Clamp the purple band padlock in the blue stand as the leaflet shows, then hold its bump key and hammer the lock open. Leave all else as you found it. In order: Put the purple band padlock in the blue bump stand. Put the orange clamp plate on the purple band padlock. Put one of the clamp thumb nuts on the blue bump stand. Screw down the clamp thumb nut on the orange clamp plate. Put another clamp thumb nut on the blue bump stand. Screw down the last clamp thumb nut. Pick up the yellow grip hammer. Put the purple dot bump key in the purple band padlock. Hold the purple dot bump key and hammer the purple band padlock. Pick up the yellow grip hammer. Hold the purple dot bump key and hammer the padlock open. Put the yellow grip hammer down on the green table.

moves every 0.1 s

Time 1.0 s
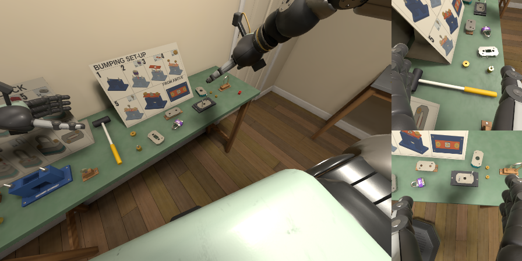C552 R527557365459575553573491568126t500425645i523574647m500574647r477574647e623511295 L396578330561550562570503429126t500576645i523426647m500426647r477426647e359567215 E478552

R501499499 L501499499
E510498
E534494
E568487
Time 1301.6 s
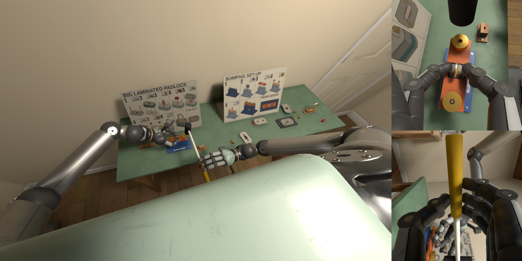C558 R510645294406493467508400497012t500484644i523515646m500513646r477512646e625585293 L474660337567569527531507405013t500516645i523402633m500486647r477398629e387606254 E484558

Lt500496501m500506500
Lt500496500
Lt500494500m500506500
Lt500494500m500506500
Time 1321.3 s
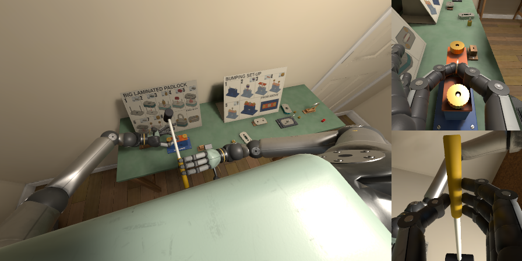C558 R490625287406485468524407472012t500483645i523514645m500513646r477512646e622589296 L472661338593531521521503402000t500508643i523422645m500495646r477423645e390610253 E484558

R516584510473495491500e477534500
R518592512471495490500e470538499 Le498497504
R514544505486498495500
R507465495511502503500r500488495
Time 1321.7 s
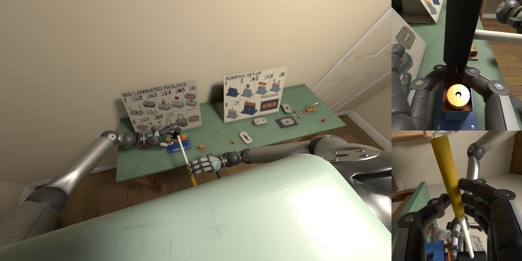C558 R496655291407484468515401506012t500483645i523511645m500513646r477516648e613601294 L472661337593531521521503402000t500508644i523422645m500495646r477423645e390609253 E484558

R504417490526505508500i500493497r500485494
R500445491i500487495r500492497
R494508495498499499500
R492536499489497496500
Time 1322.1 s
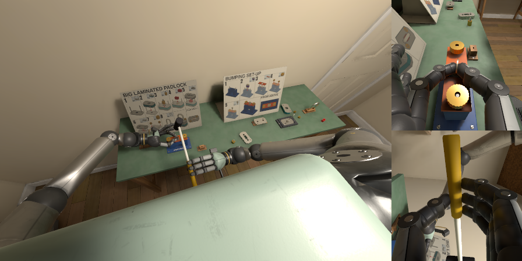C558 R496638289406485468520403487012t500483645i523513646m500513646r477513646e621591295 L472661338593531521521503402000t500508643i523422645m500495646r477423645e389609254 E484558

R495520500
R499503499499500500500
hold
hold
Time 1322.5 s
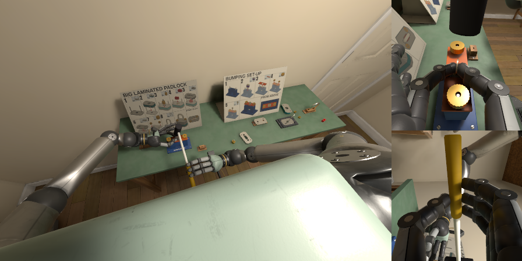C558 R495643288407485468518402494012t500483645i523514646m500513646r477512646e619595294 L472661338593531521521503402000t500508644i523422645m500495646r477423645e390609253 E484558

R500486498505500500500
R500464497512500500500
R491448496518502502500
R478440494520503506500e507480508
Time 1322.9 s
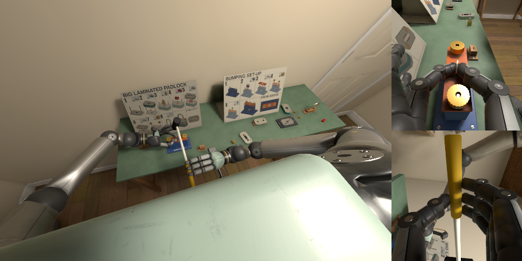C558 R494630288406489467519404478012t500483645i523514646m500513646r477512646e623587295 L472661338593531521521503402000t500508644i523422645m500495646r477423645e390609253 E484558

R480464494
R492505496499499500500
R507548502485497495500
R517575509476496492500
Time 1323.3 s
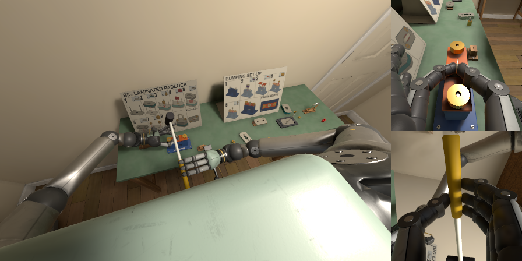C558 R490630287407488466520404478012t500483645i523513646m500513646r477513647e621589297 L472661338593531521521503402000t500508644i523422645m500495646r477423645e390609253 E484558

R521589514472495490500
R520576512476495491500
R514511503497499499500
R509444494518504505500i500495498r500482493
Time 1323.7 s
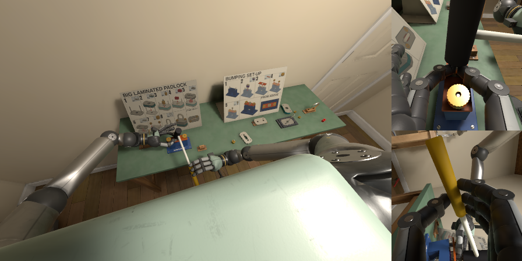C558 R498655291407487465512401506012t500483645i523510645m500513646r477516648e614599295 L472661337593531521521503402000t500508644i523422645m500495646r477423645e390609253 E484558

R507414490526505508500e540445497
R499455491514502504500i500489495r500491496e516473501
R489516495495499498500e488516503
R488533498490498497500e481527504
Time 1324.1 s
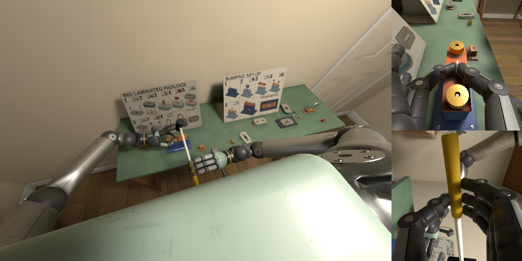C558 R498640289407489466516402489012t500483645i523513645m500513645r477513646e621589296 L472661338593531521521503402000t500508644i523422645m500495646r477423645e390609254 E484558

R494515499495499499500
hold
hold
L499499500500506500500
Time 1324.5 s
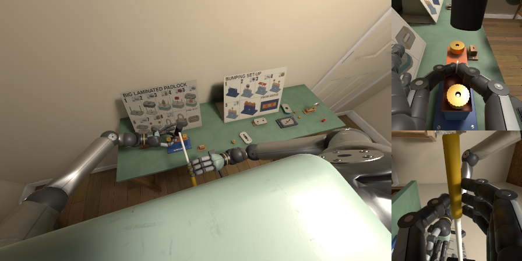C558 R497643289407488466515401494012t500483645i523513645m500513645r477513646e619592296 L472661338593531521521503402000t500508644i523422645m500495646r477423645e390609253 E484558

L499499501500510500500
L499499501500508500500
hold
hold
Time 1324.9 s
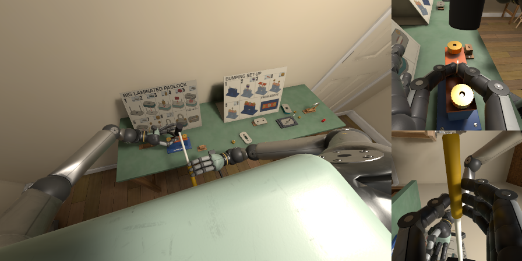C558 R497643289407488466515401494012t500483645i523513645m500513645r477513646e619592295 L472661338594531511511503401000t500508644i523422645m500495646r477423645e391606261 E484558

hold
R497477497508501499500
R493453496515501499500
R481439494519502502500
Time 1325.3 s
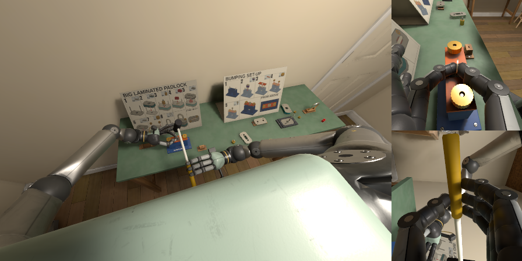C558 R495634288406493466514402483012t500483645i523513645m500513645r477513646e623586296 L472661338594531511511503401000t500508644i523422645m500495646r477423645e391606261 E484558

R470442493519503505500
R480478495507501503500
R498522499493499498500
R513561506481497494500e486521502
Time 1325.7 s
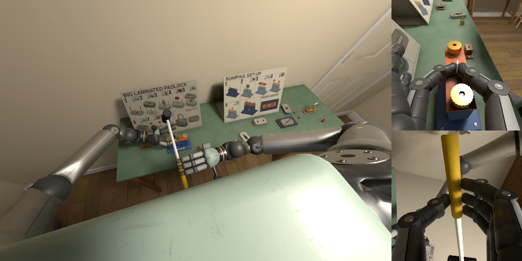C558 R488625287406495466515405473012t500483645i523513645m500513645r477513646e623586297 L472661338594531511511503401000t500508644i523422645m500495646r477423645e392606262 E484558

R522581511474495492500e480528503
R525588514472494490500
R522555510483497493500
R516481500506501501500t500521490i500492497m500489496r500487495
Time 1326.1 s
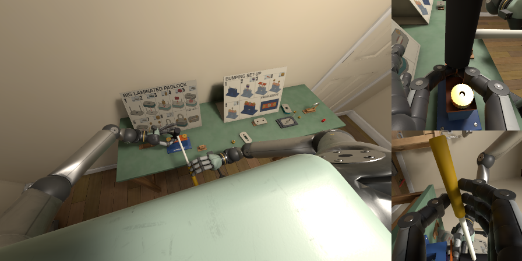C558 R498656292408492462505400508012t500483645i523510644m500513645r477517647e614597297 L472661338594531511511503401000t500508644i523422645m500495646r477423645e391606261 E484558

R512427493523504507500i500496499r500482493
R506427491523504507500i500491497r500488495
R493485492504501501500i500488495r500492497
R484531496490498497500
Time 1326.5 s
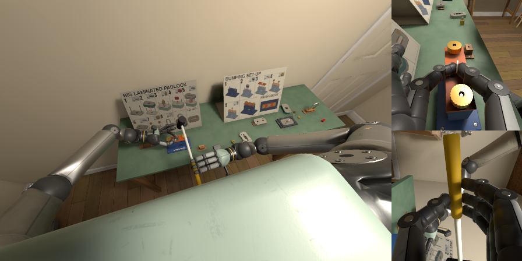C558 R500635290406495465511402485012t500483645i523513646m500513646r477513646e625584296 L472661338594531511511503401000t500508644i523422645m500495646r477423645e391606262 E484558

R487530498490498498500
hold
hold
hold
